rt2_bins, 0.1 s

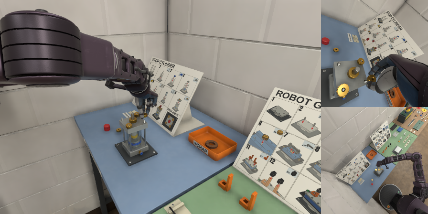R 529 -156 1018, 0 0 -100, 75 66 0, 14, tips 12 24 104, 21 49 106, 5 52 105, -9 35 47, -18 35 43. Base. Camera 275 -691 1328, 46 77 -44, 86 -52 -1

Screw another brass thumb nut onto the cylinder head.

0 128 128 128 128 128 128 254 128 128 128 128 128 128 128 128 128 128 128 128 128 128 128 128 128 128
